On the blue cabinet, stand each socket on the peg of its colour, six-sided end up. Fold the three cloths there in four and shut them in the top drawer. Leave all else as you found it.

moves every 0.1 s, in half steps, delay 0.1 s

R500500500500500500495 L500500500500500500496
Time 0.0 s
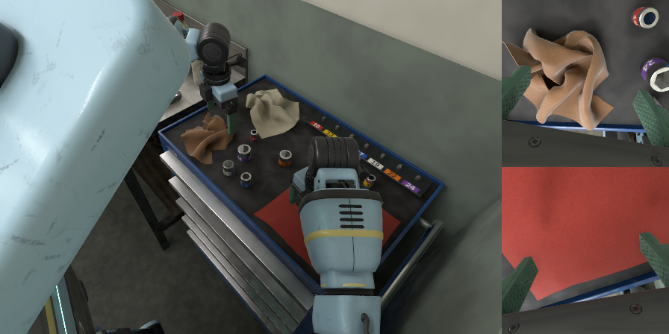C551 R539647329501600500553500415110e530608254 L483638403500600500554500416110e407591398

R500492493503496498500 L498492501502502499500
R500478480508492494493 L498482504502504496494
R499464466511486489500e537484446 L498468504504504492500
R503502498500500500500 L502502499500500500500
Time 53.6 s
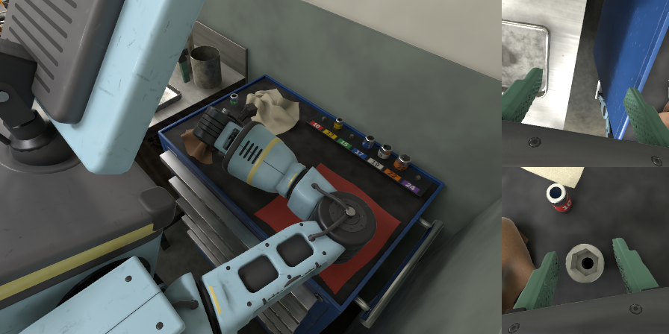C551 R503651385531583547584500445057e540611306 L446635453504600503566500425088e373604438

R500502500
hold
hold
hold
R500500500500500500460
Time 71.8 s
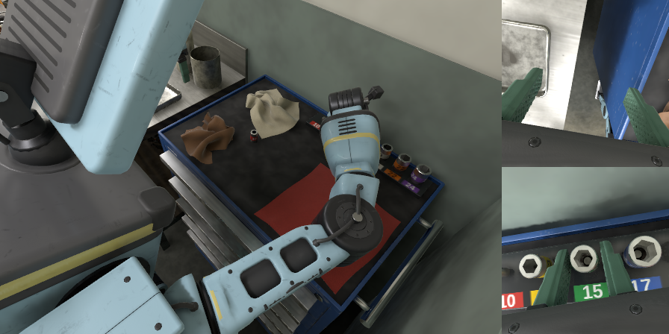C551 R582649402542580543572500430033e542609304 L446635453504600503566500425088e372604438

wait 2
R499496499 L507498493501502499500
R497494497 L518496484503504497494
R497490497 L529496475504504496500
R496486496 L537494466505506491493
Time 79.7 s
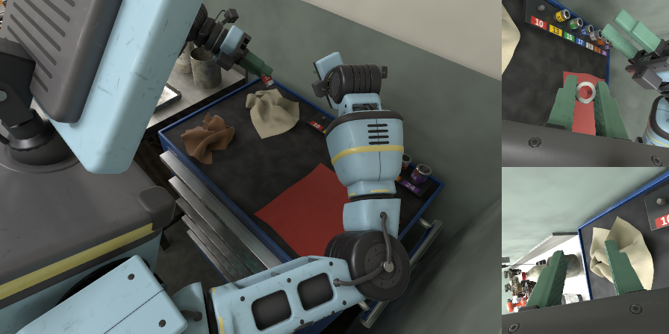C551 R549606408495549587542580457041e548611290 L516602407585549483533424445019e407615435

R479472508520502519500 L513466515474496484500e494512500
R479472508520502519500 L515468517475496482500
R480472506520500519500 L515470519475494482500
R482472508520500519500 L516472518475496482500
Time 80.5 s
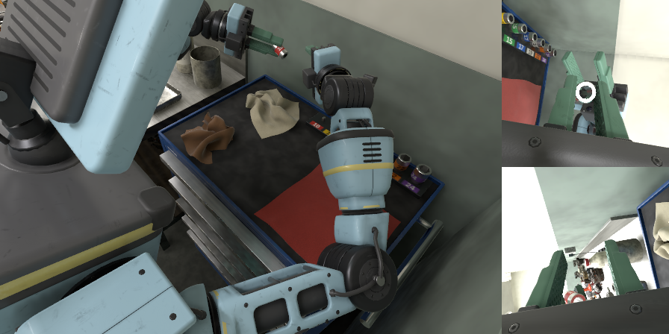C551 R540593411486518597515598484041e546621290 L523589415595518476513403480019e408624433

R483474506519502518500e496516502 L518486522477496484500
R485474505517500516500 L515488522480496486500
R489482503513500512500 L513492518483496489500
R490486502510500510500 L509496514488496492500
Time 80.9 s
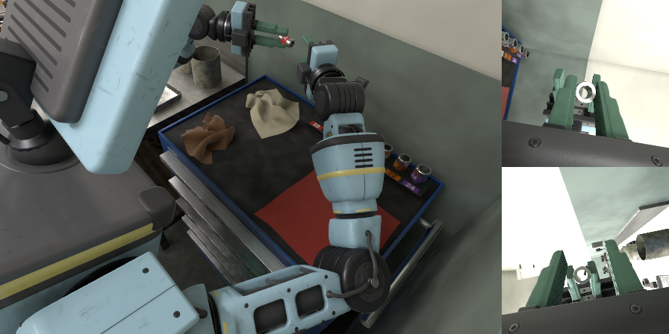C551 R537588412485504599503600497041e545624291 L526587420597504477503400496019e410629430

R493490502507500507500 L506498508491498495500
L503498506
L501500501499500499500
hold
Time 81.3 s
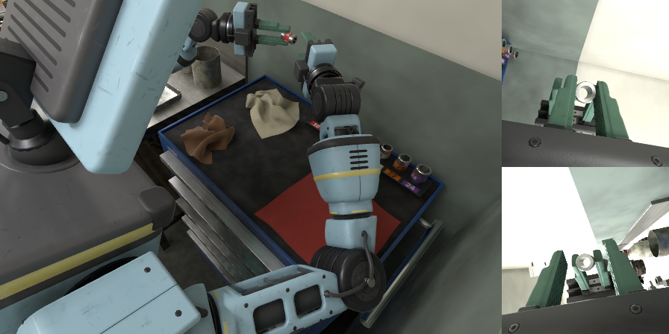C551 R536587412485500599500600500041e545625291 L527587421597500478500400500019e411630430

hold
R506504497497500497500 L500502500503500503500
R511508494494500495500 L501506501507500504500
R520510491491500492500 L501512501513500507500
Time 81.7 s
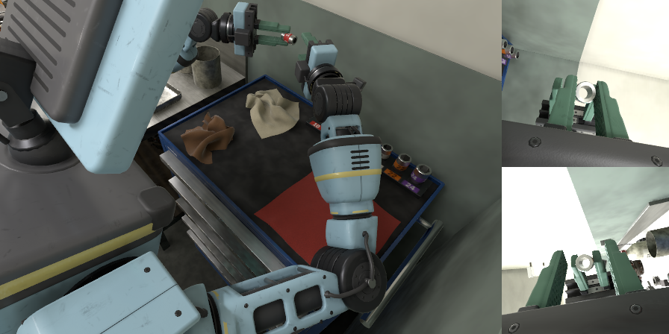C551 R537587411485502599501600498041e545625291 L527587421597502478501400498019e411630430

R525516488487500488500 L503516500516502509500
R531518482483500484500 L506520500519502512500
R536522479480500481500 L506524500523502516500
R540524478478500479500 L506526500525500518500
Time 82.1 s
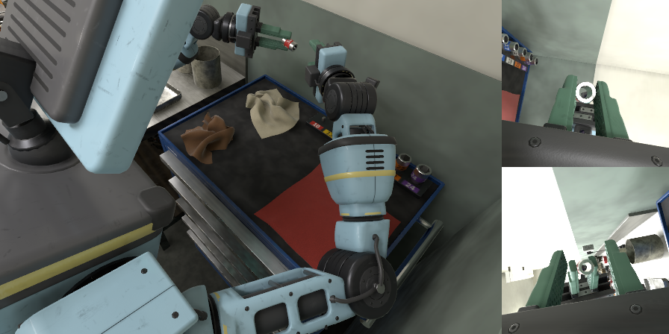C551 R543591408486514598512599487041e547622288 L528591422597512477509402485019e411627431

R542524479478500479500 L508528500526500516500
R542526479478500479500 L508530500526502516500e506472505
R542524479478500479500 L508530500525502518500
R543524477477500478500 L510528501526500516500
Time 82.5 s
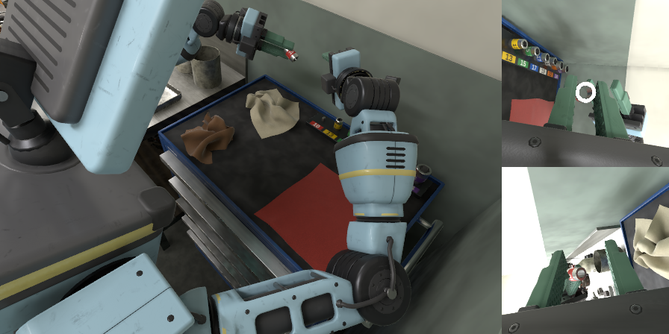C551 R553597403491534593529591469041e549615285 L530599422593531481523409464019e413620432

R542522476477500478500 L510528498526502516500
R542524476477504481500e505468491 L510530498525504518500
R543524477475508482503 L511532500525506518500
R543524477474508484500 L511532500525508515500
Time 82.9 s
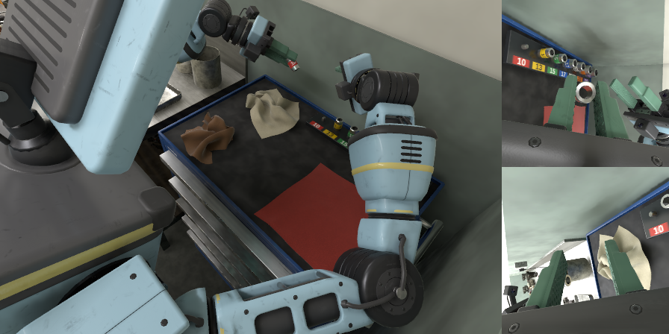C551 R563602397500551586540579453044e550609283 L532605421588546486532422447019e416616431

R543524477475508485500 L511532497523508516500
R543522477477508484500 L514532497525508518500
R545522476475508482504 L515532495526508516500
R545522476475508482500 L517534494525508515500
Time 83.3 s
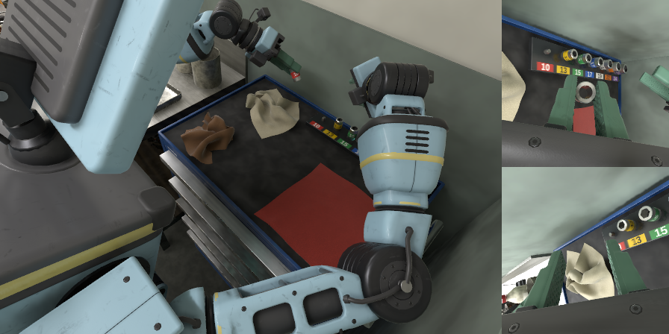C551 R572607392511566574546563437048e550604284 L535612421580559490537438431019e422612429

R543522477475508482500 L518534495523506516500
R542520476475508482500 L518534495523506516500
R543520475477508484505 L520532494526508516500
R543520475477508484500 L520534494526508516500
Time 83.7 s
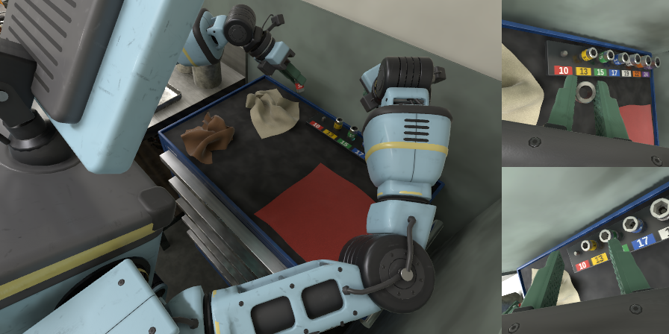C551 R582612387525576560548544424053e549600286 L539620419572569498539457419019e428609425

R542520476475508482500 L522534494523508516500
R543518477475508482500e495478514 L522536494523508516500
R545518476477510484504 L524536492526508516500
R542518476477510484500 L524536492526506516500
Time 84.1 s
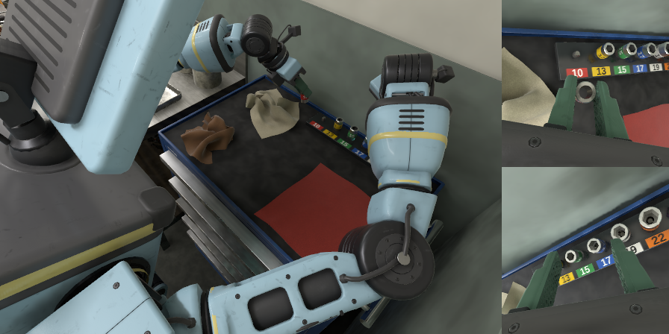C551 R591616381538582543547523415057e548597288 L545628418563578507538478410019e437606419

R539516476477508484500 L524534492523506516500
R535514481480506486500 L522530494519506512500
R529512484483506489500 L520524494516506509500e526488472
R519508488487504491500 L513518495512504508500
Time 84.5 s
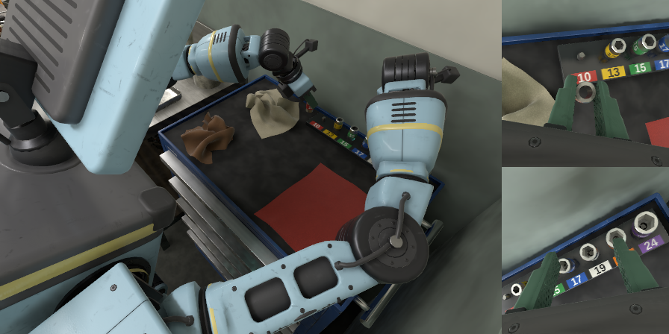C551 R599620377548583528544505410057e547595292 L549635417555582517535495406019e444604412

R514504491493502493503 L508512497509502505500
hold
L501502499
L500498500500500500500
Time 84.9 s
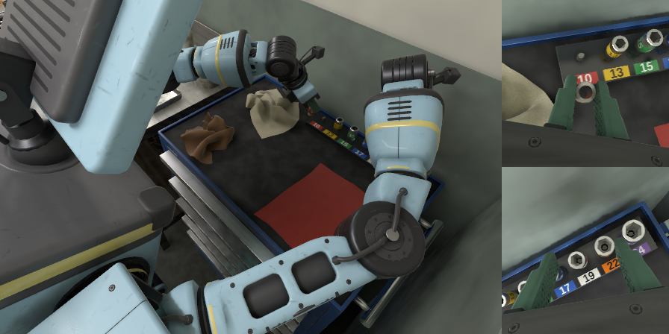C551 R601620376551582525544500410060e547595293 L551637416553583519534500406019e446604410

hold
R500500500
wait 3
R500496500e500500503 L500496500e500502503
Re503506503 Le502508507
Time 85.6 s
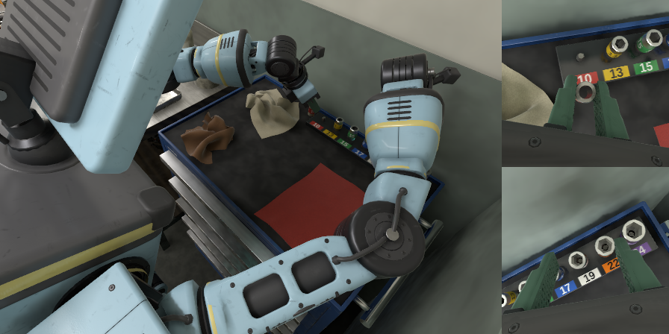C551 R601620376551582525544501410060e547595293 L551636416553583519534500406019e446604410

Re504514504 Le503514508
Re504516504 Le503516508
R500494500e503516506 L500494500e504516507
R499500499499500499500e504520507 L499500499e504520507
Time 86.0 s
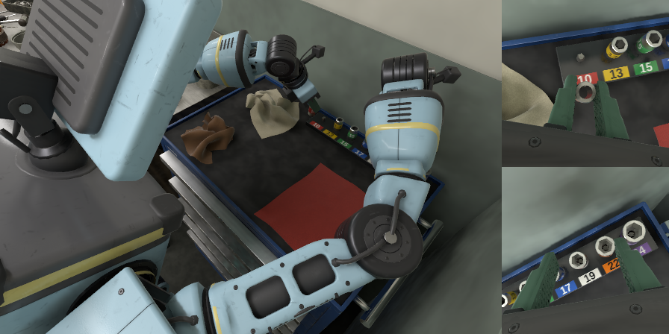C551 R601620376551583525543500410060e548599294 L551637416553583519534500406019e447608412

R500498500e502518507 L500498500e504518504
R500500500e502516507 L500500500e503516503
R501498501e499508504 L501498499e501508501
R500506500
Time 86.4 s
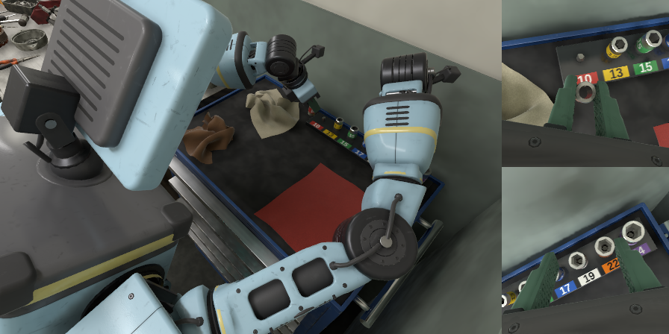C551 R601621376551583524544500410060e548602295 L551637416553583519534500406019e448611413

hold
hold
hold
hold
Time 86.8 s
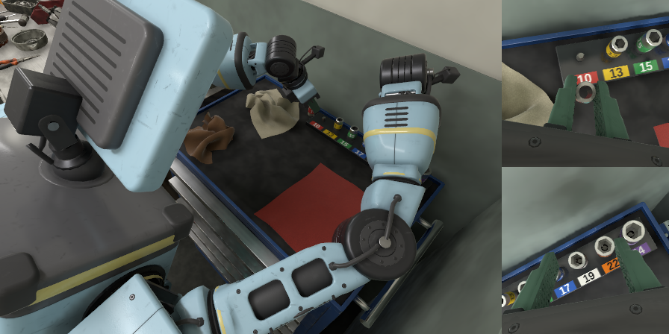C551 R601620376551582525544500410060e548602295 L551637416553583519534500406019e448611413

L510504504
L520506508
R500500500 L531508510
L539510512
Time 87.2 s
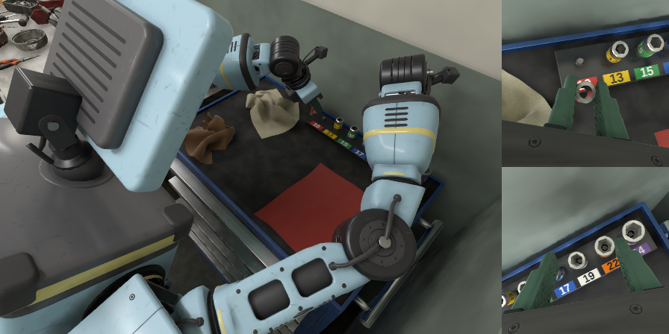C551 R601620376551582524544500410060e548602295 L555638418553583519534500406019e451611408

L540514513
L536514512
L527512509
L517510505
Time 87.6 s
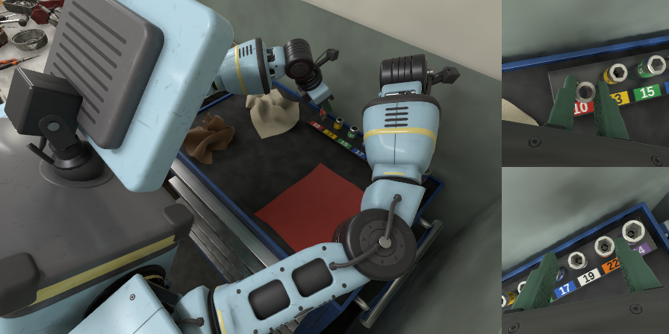C551 R601620376551582524543500410060e548602295 L562641420553583519534500406019e458609397

L509506503
L504504501
hold
hold
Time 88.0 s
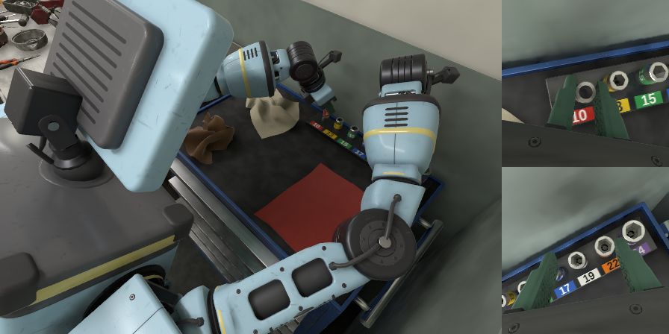C551 R601620376551582525544500410060e548602295 L563642420553583519534500406019e460609394

hold
L500502503
hold
L500504503
L500506506
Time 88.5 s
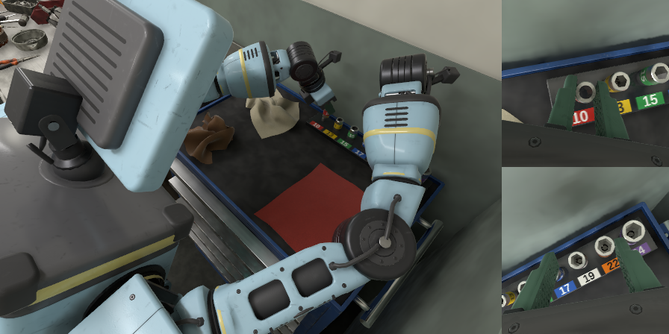C551 R601620376551582525544500410060e548602295 L563643421553583519534500406019e460609394

L499506507
L500506506
L500504506
L500502503
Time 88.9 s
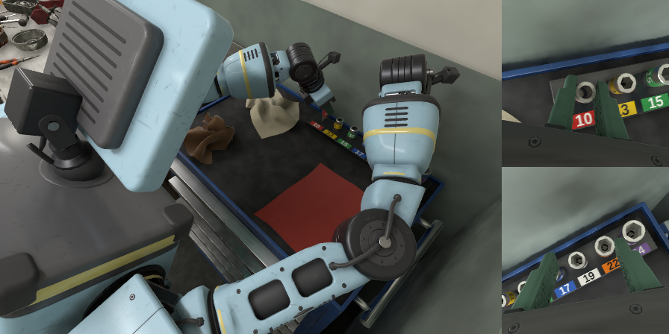C551 R601620376551582525544500410060e548602295 L563644422553583519534500406019e460610394

hold
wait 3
L499500499
L497502500
L499504501
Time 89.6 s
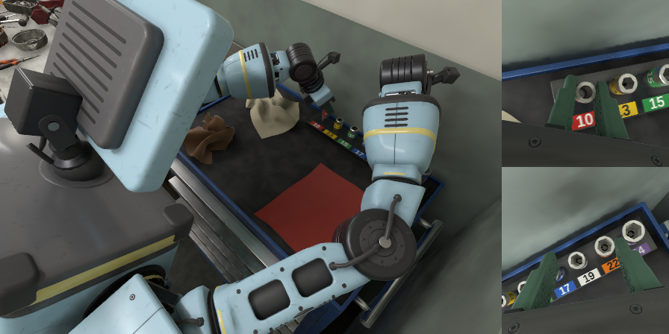C551 R601620376551582525544500410060e548602295 L563644422553583519534500406019e460610395

L499508501
L499512499
L500514500
L500514500
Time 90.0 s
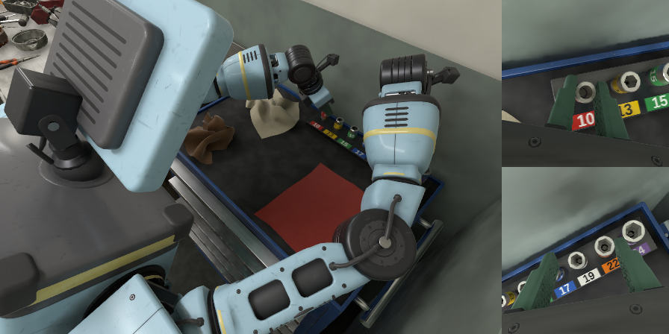C551 R601620376551582525544500410060e548602295 L563646423553583519534500406019e459612396

L500512500
L500508500
L500504500
hold
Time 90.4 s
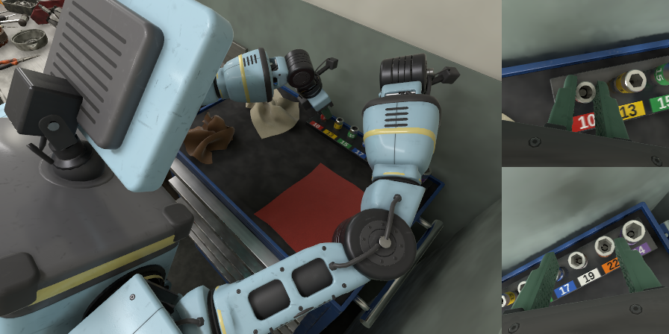C551 R601620376551582525544500410060e548602295 L563649423553583519534500406019e459613396

hold
L500500500500500500513
hold
hold
